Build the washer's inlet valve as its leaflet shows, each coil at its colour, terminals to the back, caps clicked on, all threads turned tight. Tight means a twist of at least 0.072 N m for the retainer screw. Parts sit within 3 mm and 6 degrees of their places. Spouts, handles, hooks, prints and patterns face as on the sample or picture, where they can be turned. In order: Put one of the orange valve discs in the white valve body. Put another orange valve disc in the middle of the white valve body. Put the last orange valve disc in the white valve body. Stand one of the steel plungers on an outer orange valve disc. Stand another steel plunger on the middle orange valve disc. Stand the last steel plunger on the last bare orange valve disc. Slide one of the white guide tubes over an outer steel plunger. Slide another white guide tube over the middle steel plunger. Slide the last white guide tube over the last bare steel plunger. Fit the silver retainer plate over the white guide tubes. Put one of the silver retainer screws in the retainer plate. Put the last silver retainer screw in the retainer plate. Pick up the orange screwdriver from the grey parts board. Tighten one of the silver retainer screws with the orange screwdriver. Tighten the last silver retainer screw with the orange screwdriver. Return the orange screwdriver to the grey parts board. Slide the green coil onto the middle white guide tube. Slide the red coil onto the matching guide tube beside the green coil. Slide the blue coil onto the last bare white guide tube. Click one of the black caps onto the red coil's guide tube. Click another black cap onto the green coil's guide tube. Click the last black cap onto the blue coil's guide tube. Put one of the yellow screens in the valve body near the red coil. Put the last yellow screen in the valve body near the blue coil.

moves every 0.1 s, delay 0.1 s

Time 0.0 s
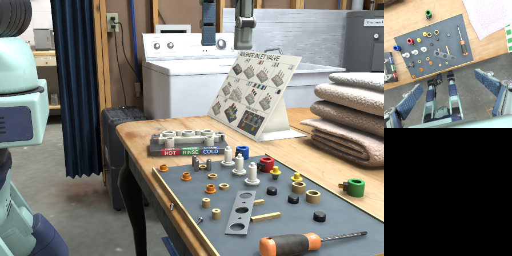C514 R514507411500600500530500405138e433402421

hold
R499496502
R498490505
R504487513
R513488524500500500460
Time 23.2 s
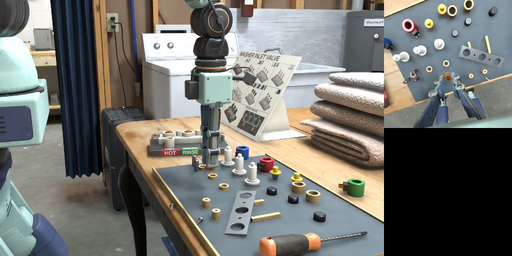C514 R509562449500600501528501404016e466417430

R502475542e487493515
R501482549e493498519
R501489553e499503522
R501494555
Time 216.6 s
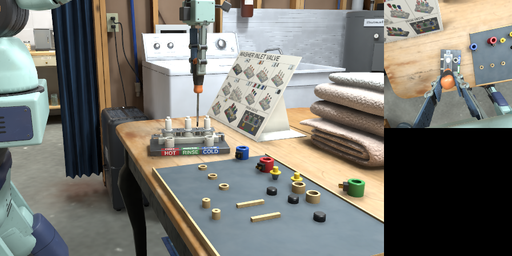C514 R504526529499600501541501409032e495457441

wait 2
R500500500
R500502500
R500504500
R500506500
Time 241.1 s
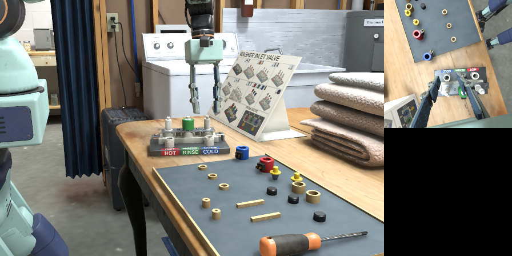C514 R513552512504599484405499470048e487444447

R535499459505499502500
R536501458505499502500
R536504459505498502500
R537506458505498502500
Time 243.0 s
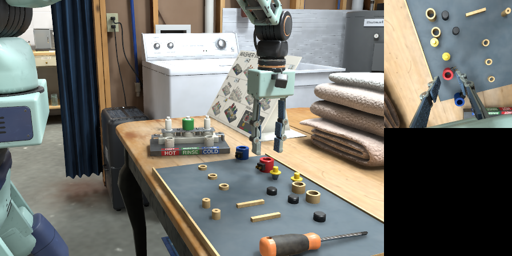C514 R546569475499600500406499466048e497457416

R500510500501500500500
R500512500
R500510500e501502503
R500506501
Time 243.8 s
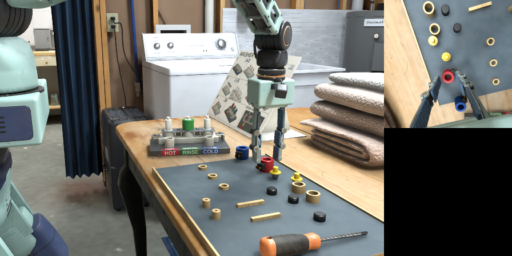C514 R546574476499600501406499465036e498459417

hold
R499499500
R499492500500501500500
R500483500500503500500
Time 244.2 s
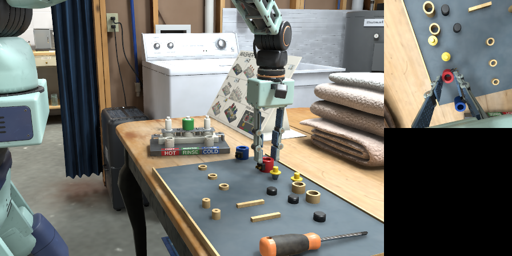C514 R545573476499600501406499466034e497458416

R498470502500510500500
R494460505500517500500
R489457509500521500500
R484461512500523500500
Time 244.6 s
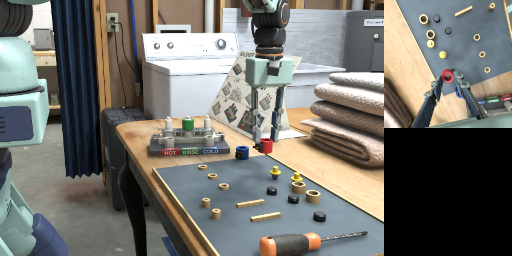C514 R543557478500600502401500487034e492447416

R479466517500526501500
R475472521500528501500
R471479525499531501500
R468484528500533501500
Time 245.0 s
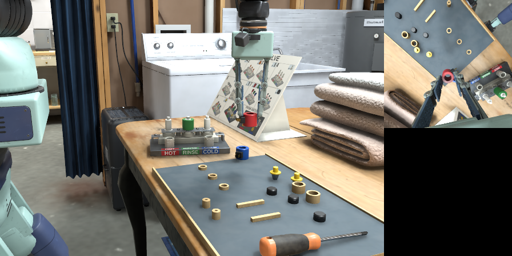C514 R530544488499600501407499536034e485435422

R467490528500534500500
R466494528500534500500
R466497529500534501500
R466499529500534501500
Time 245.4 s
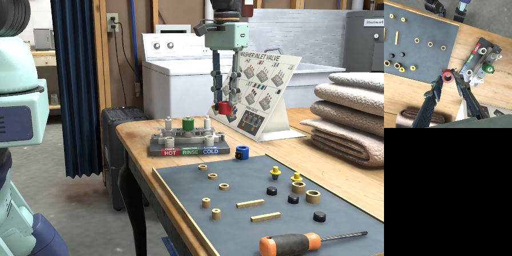C514 R517541499499600501432499573034e478428433

R466500529500534500500
R464500530500534500500e488493521
R463500532500534501500e490496520
R462502532501533501500e492499520
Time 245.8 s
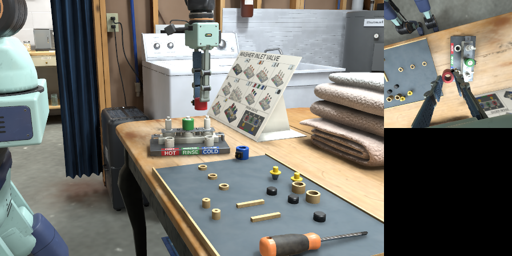C514 R502542512499600501475499597034e472424443

R460504534501531500500e490500523
R462507532500527500500e492503524
R468511527500521501500e498507521
R476514521501516501500e500508518
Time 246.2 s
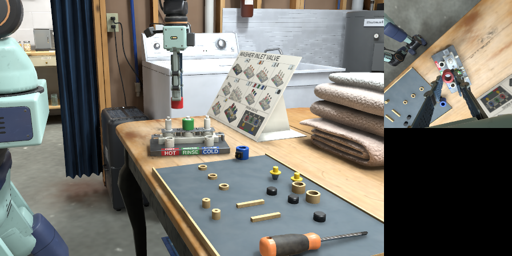C514 R484546526499600501518500598034e469426453

R487513511501508500500e500506512
R494510504500503500500
R499506500
hold
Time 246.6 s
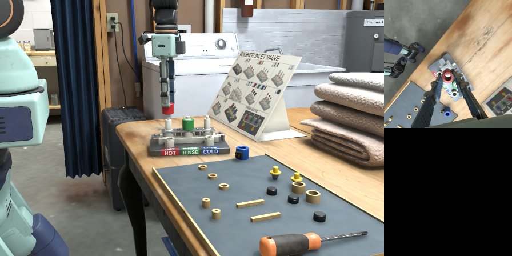C514 R481549528499600501524499597034e469428457

hold
R500500500
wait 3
R500501500
R501504499500499499500
R501505498
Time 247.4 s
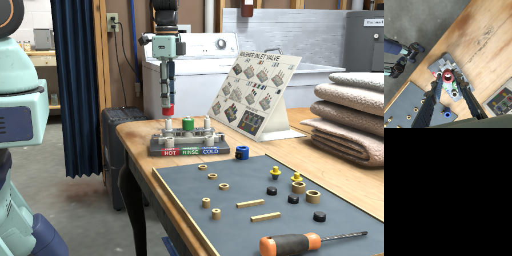C514 R482550528499600501523499597034e469428457

R500505499
R500505500
R500505500
R500503500
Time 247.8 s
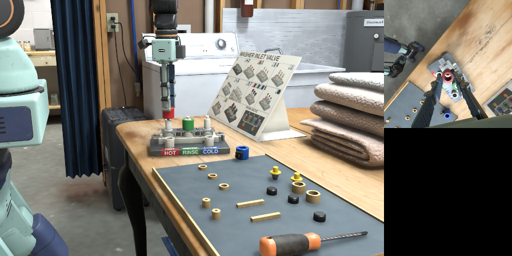C514 R482553528500600501523499597034e470429458

R500503500
R500503500
R500504500
R500504500
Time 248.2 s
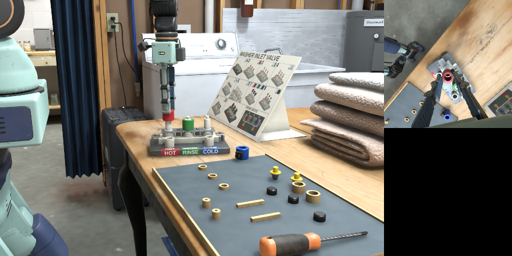C514 R482554528500600501523499597034e470430458

R500505500
R500506500
R500506500
R500505500
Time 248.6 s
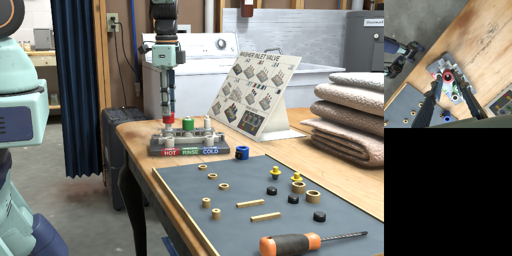C514 R482556528500600501523499597034e471431459

R500505500500499500500
R500505500
R500505500
R500505500
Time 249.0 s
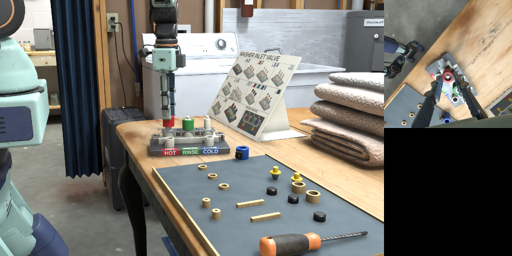C514 R482559528500600501522499598034e471432460

R500505500
hold
R500502500
R500502500
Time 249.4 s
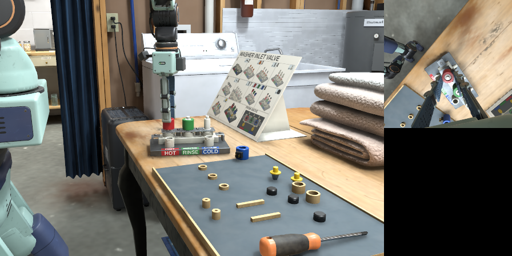C514 R482560528500600501522499598034e472433461

R501502500
hold
hold
R500500500500500500510
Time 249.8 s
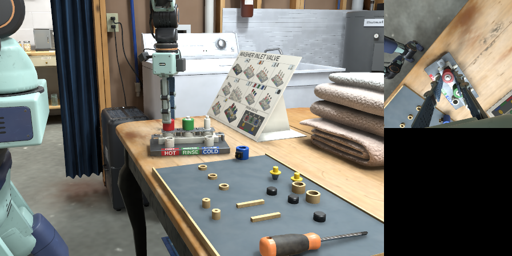C514 R482561528500600501522499598034e472433461

R500500500500500500509
hold
hold
R500497500
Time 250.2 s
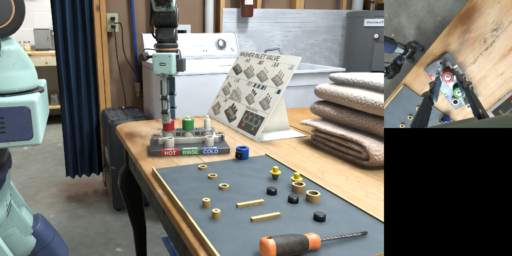C514 R482561528500600501522499598043e472433461

R501491500
R506485496500496500500
R516482490499488500500
R527484485499480500505
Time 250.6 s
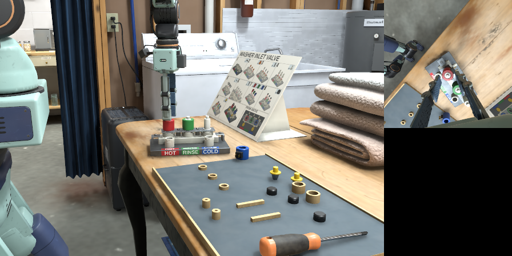C514 R484556526500600501517499599043e472431457

R535489481500473500500
R536494479500468500500
R535496480499466500500
R533498482499467500500
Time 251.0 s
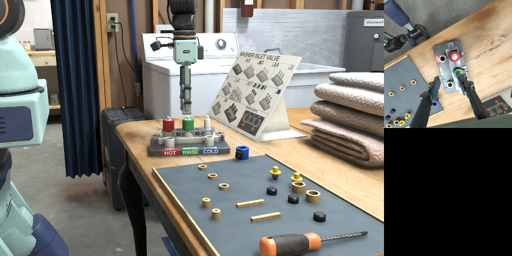C514 R498552518500600501475500597048e480434446

R532500483500467500500
R531501482500466501500
R530502482499466501500
R532504482499466500500
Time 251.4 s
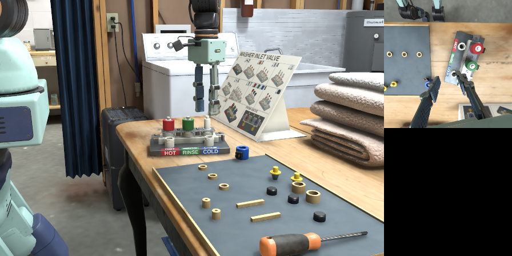C514 R512552511499600500432499573048e487440437

R533506482500466500500
R533510482500467500500
R533516482500469500500
R527522485500473500500
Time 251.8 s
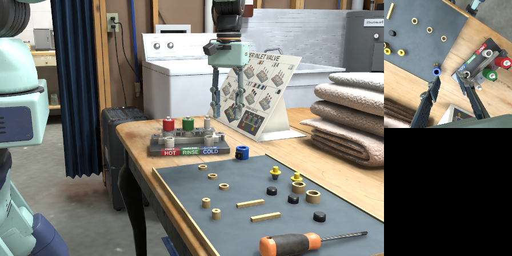C514 R527555503499600500405499531048e493450430

R518528490500480499500
R509527495500488499500
R503518498500495500500
R501510500
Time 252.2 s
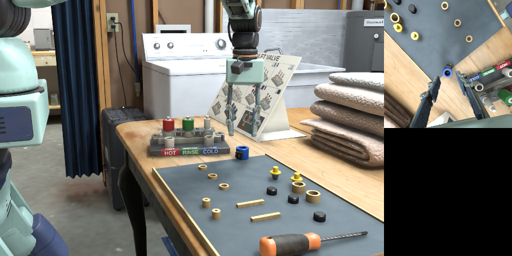C514 R534566499499600500400499506048e497458429

R500505500
hold
hold
R500500500
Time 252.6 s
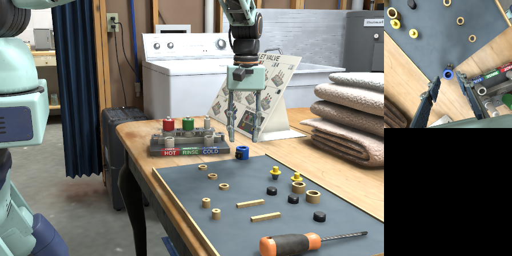C514 R534568499499600500400499506048e497458430

hold
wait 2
R500504500500499499500
R500510500501498499500
R499516500501497500500
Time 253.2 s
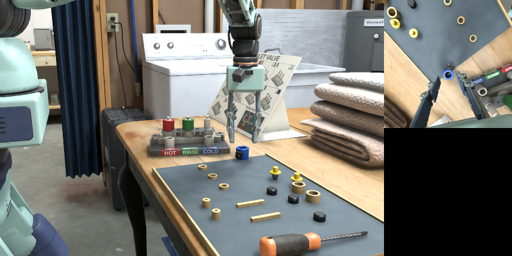C514 R534570499500600500400500504048e498459430

R500518500
R500514501500499500500
R500509500
hold
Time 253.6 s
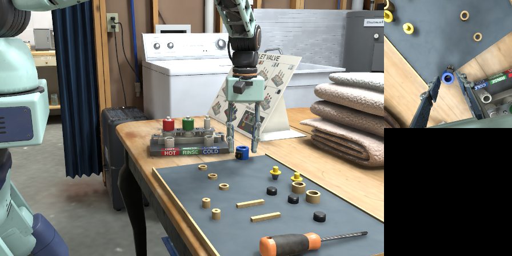C514 R534576499499600500400499502048e499463430

R500501500500500500483
R500500500
hold
hold
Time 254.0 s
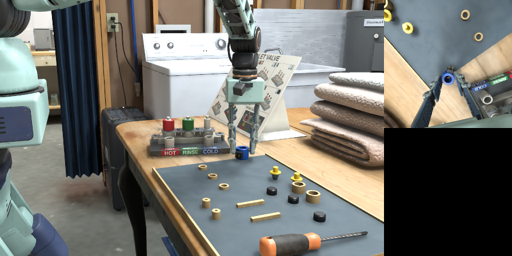C514 R534576499499600500400499502035e499463430

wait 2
R500499500500500500496
R500493500500501500500
R500485501501505500500
R499475501501516500500
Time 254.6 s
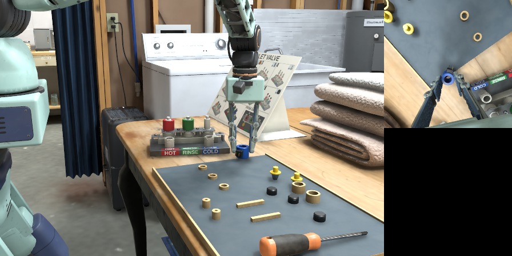C514 R533573499500600501400500505034e498461430

R498469502500526500500
R497468504499531500500
R496471506500533500500
R495475507500534500500
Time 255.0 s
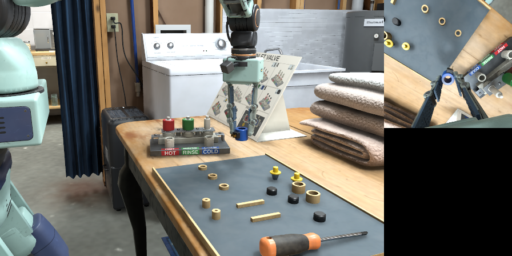C514 R532560501500600501412500547034e494451431

R494478508500535501500
R493480511500535501500
R492483512500534500500
R490486514500534500500
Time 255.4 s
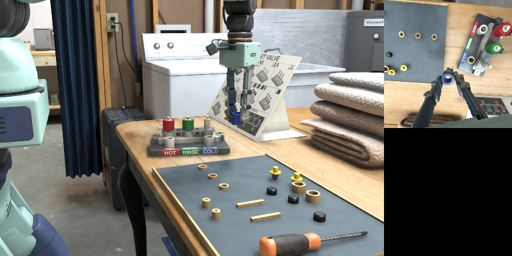C514 R529552505500600501447499585034e489444435

R489488515500534500500
R489492516500533500500
R488494518500533500500
R488497519500534500500
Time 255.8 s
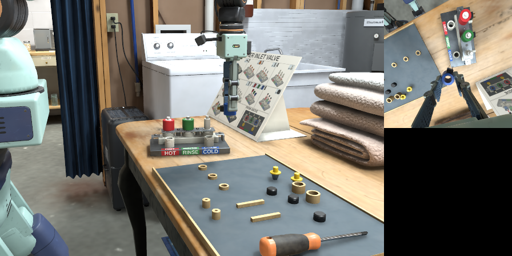C514 R524548512500600501495499600034e485439443

R487498519500535500500
R486500519501534500500
R486500520501533500500
R485501522500533500500e496502516
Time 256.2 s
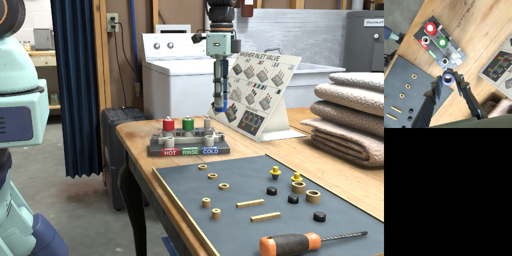C514 R518548521500600501545499589034e481437451

R484502524500533500500e497505516
R484506523501528500500e497506516
R486508520501522500500e500508513
R492509512501513500500e503508508
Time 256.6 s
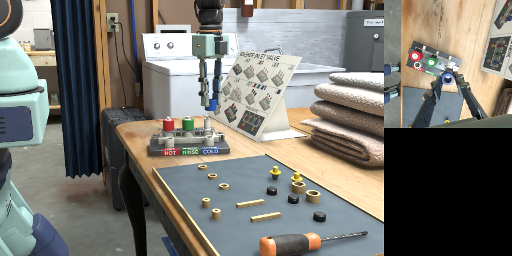C514 R511550530500600501578499563034e480440457

R497509505
R499506501500501501500
R500503500
R500501499500500500500
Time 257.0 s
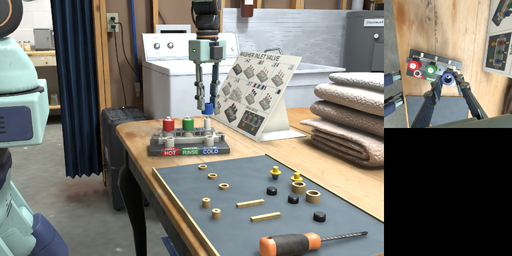C514 R510553532499600501580500560034e481442459

R500500499
hold
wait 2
R500501500
R500503499499500500500
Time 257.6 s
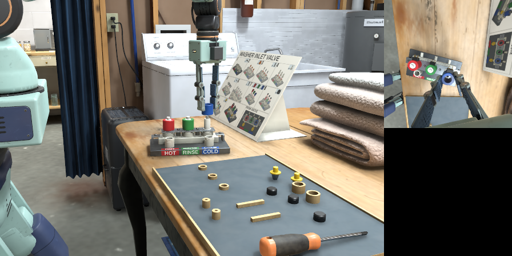C514 R510553531500600501580500560034e481442458

R501504498
R500505498499499501500
R500505499
R500504500500500500500
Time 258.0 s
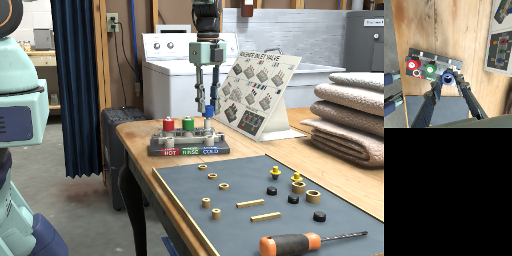C514 R511555531499600499580501560034e481444459

R500503500
R500503500
R500503500
R500503500
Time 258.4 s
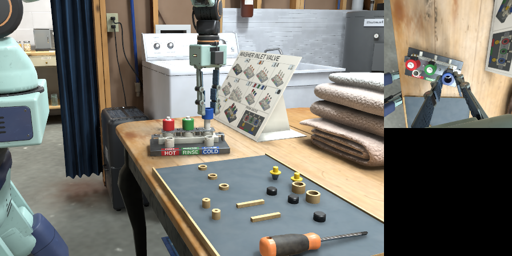C514 R511557531499600500580501560034e482444459

R500505500
R500506500
R500506500
R500505500
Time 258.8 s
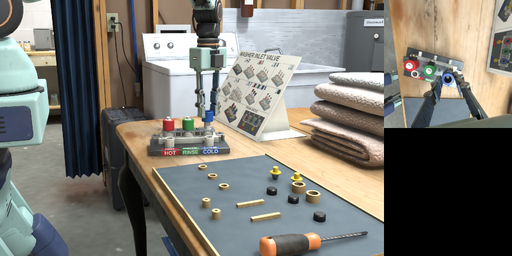C514 R511559531499600499580501560034e482445460

R500505500
R500505500
R500506500
R500506500
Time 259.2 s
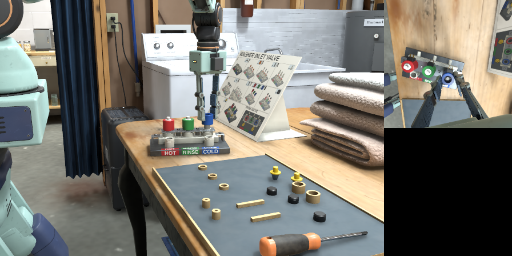C514 R511561531499600500580501560034e483446461

R500505500
R500504500
hold
R500502500
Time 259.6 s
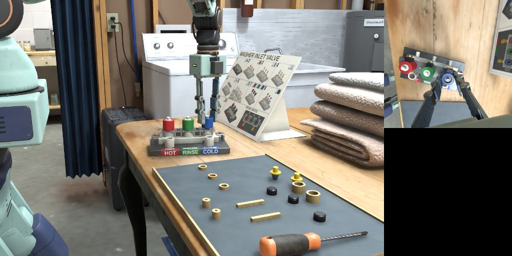C514 R511563531499600499580501560034e483447461

R500502500
hold
R500501500
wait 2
R500501500500500500510
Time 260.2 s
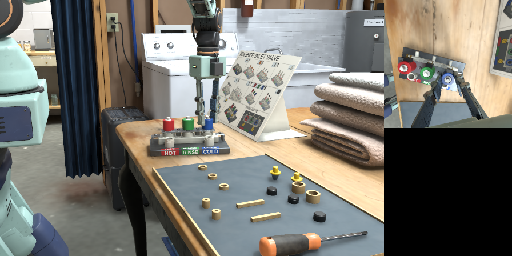C514 R510564531499600500580501560034e483448461

R500501500500500500509
hold
hold
R500495500
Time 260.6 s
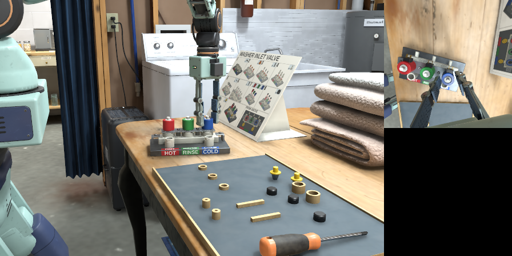C514 R510564531499600500580501560044e483448461

R500488500
R502481495
R504478487
R508480475
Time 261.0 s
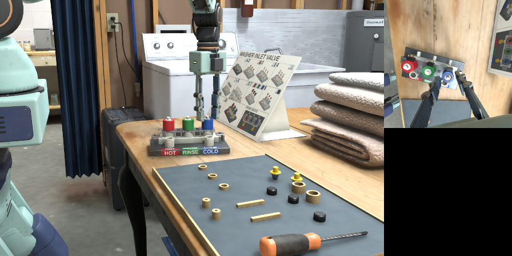C514 R511558529499600500580501560044e482443458

R513485462
R516491453500500501492
R517495450
R517497449
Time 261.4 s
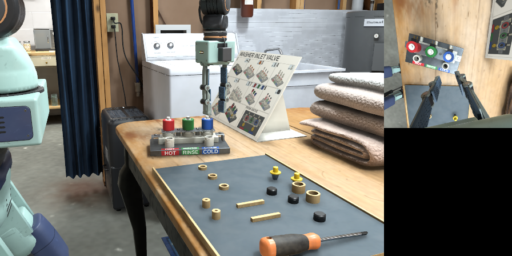C514 R518552510499600500580501560036e482436444

R517499448
R517499448
R517500450
R517500449
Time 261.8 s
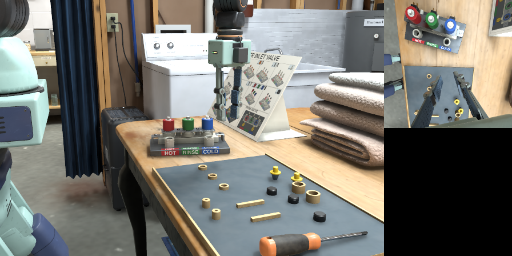C514 R525552490499600500580500560036e482432429

R517501449
R516501450
R517502450
R517506451
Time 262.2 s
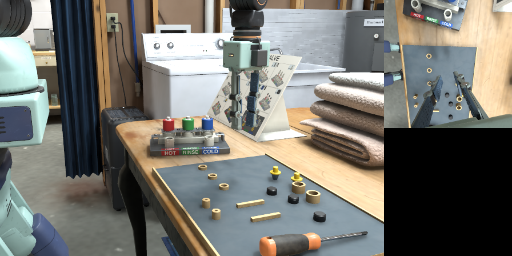C514 R532552468499600500580501560036e481431417

R516511451
R515516456
R513523461
R510529472
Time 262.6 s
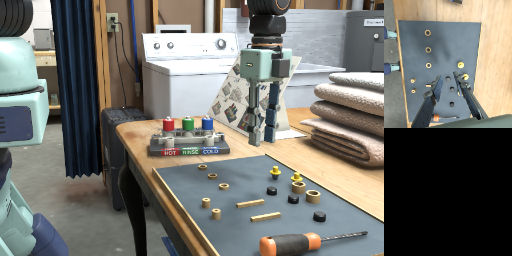C514 R540558448499600501580501560036e483435407

R506534481
R503529492
R501520497
R500510500
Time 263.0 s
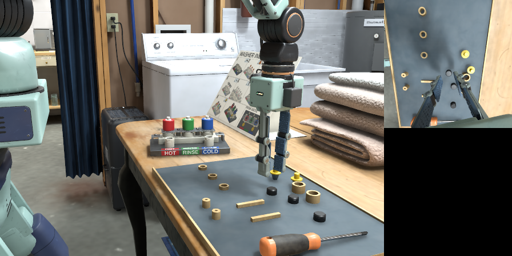C514 R542571441499600500580501560036e487442405

R499505500
R500502500
hold
hold
